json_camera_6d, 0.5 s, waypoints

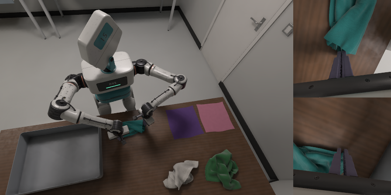R -186 296 1040, -6 51 86, -93 29 -24, 8. L -11 200 1111, -6 51 86, -58 -72 39, 2. Base. Camera 1888, 6 -51 -86
{"right": {"position": [-0.186, 0.296, 1.040], "rotation": [0.368, 0.812, -0.453, -0.928, 0.288, -0.237], "gripper": 0.008}, "left": {"position": [-0.011, 0.200, 1.111], "rotation": [-0.813, 0.473, -0.338, -0.579, -0.718, 0.387], "gripper": 0.002}, "base": [0.000, 0.000, 0.000]}

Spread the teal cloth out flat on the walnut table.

{"right": {"position": [-0.144, 0.293, 1.040], "rotation": [0.369, 0.791, -0.488, -0.929, 0.323, -0.180], "gripper": 0.008}, "left": {"position": [0.018, 0.207, 1.104], "rotation": [-0.814, 0.481, -0.324, -0.579, -0.714, 0.393], "gripper": 0.002}, "base": [0.000, 0.000, 0.000]}
